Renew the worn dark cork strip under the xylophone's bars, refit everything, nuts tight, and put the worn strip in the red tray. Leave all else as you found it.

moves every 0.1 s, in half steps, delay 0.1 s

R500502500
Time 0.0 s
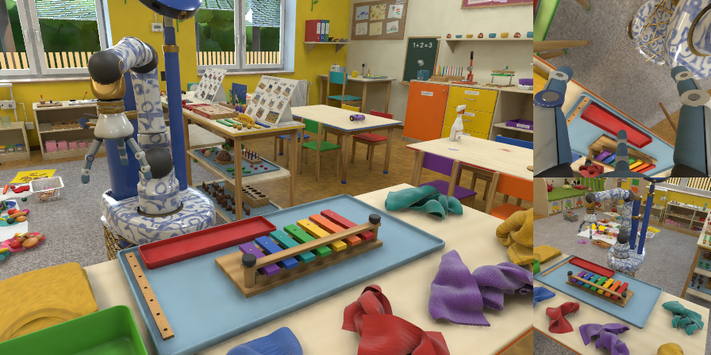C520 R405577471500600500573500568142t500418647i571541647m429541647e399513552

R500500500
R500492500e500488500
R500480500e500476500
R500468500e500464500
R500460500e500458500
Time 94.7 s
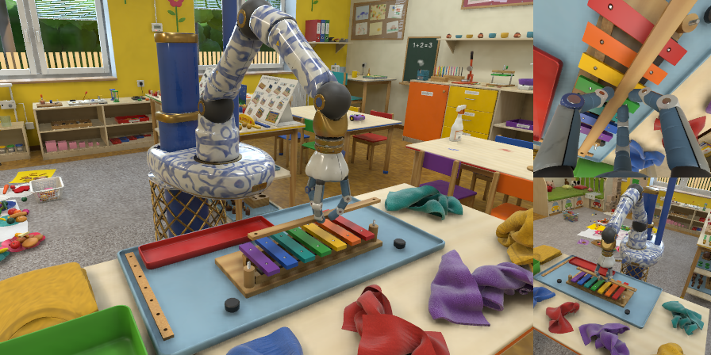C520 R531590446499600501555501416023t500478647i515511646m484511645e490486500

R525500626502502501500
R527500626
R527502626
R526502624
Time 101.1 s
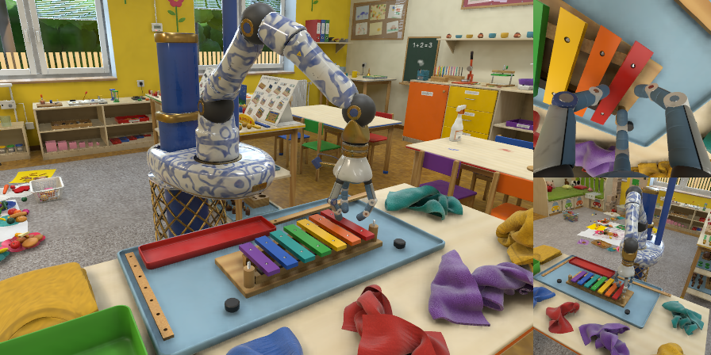C520 R548598459499600499584501554042t500471646i525514647m475514646e492491495

R500514500501500498500
R498514499
R498512499
R500512500
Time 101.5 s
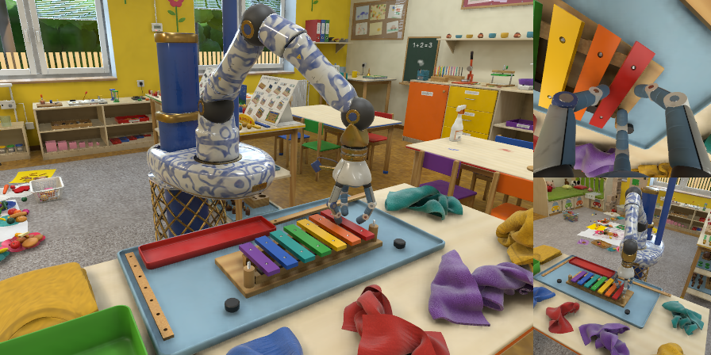C520 R548601459500600500584500554042t500471646i525514647m475514646e492492494

R500512500
R500512500
Rt500501500
hold
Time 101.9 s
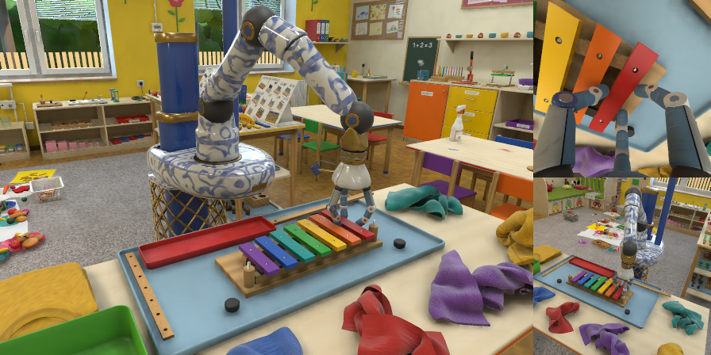C520 R548603459500600500584500554042t500470646i525514647m475514646e493493493

hold
Rt500500501i497498500m502498500
Rt500499500i496498500m503498500
Ri496498500m504498500
Rt500500499i496498500m504498500
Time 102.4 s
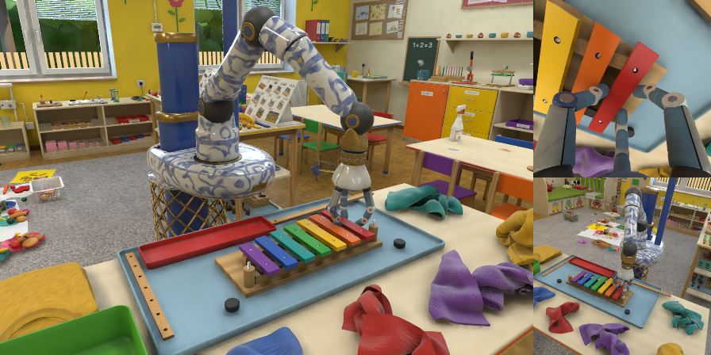C520 R548603459500600500584500554038t500470647i522513647m478513646e493493493

Ri496497500m504498500
Ri496497500m504498500
Ri500499500m504498500
Rm504497500
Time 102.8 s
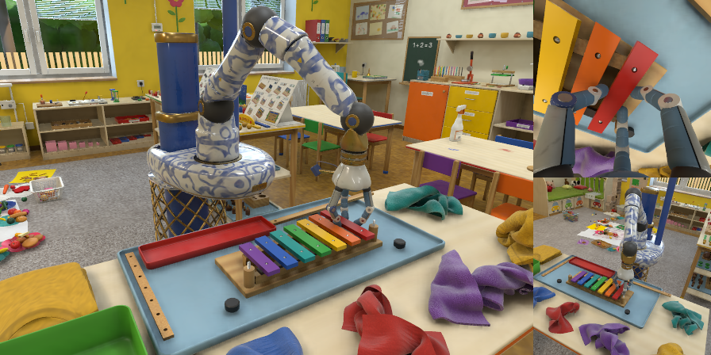C520 R548603459500600500584500554034t500469646i519511647m482511647e493493493

Rt500499500m504497500
Rm504497500
Rm505496500
Rm505496499
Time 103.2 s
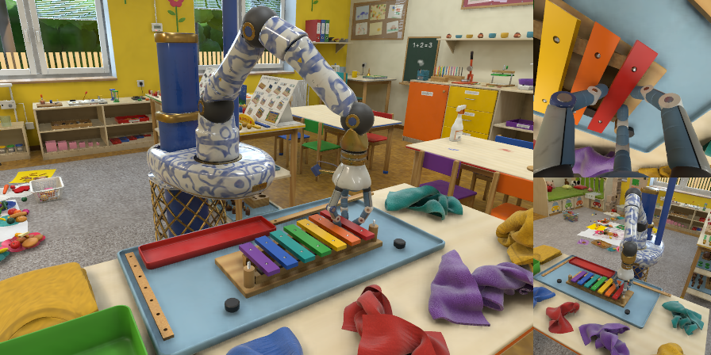C520 R548603459500600500584500555032t500469646i520511647m485510648e493493493

Rm506495499
Rm506495499
Rt500502500i497499499m503496498
Rt500505499i493497497m505495496
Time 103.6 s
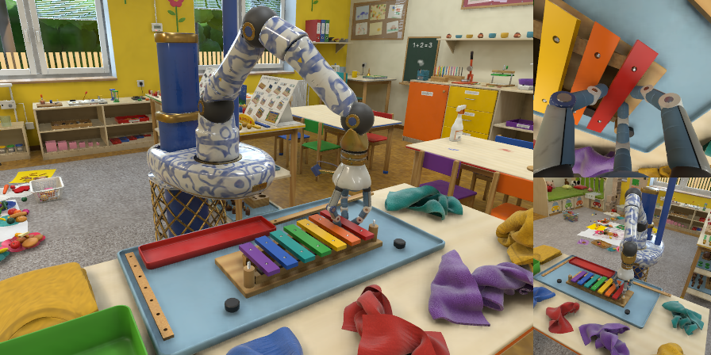C520 R548603459500600500584500555030t500468646i519511647m488509648e493493493

hold
R498498499t500504499i496497499m504494497
R498492499i500498500
R498484499
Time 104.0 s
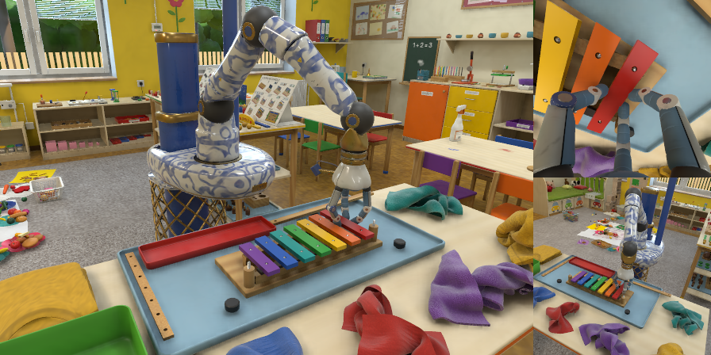C520 R548602459500600500584500554026t500469647i515510646m489509647e492492493

R499476502
R504464505i500497500m502493498
R513458514
R532458530i498498499m504495498
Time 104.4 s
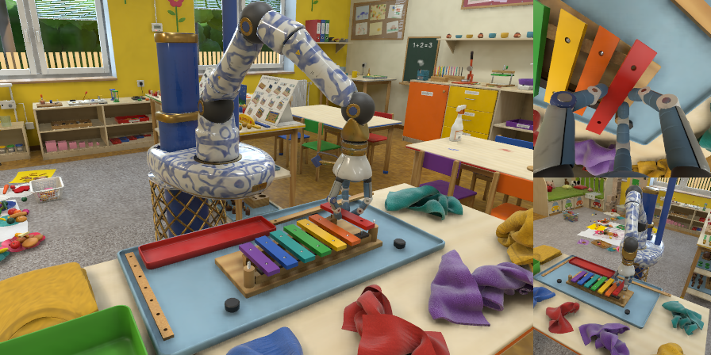C520 R549595460500600500584500554026t500468647i515509646m489508646e491489496

R550466546
R567484562
R572510566
R564544560
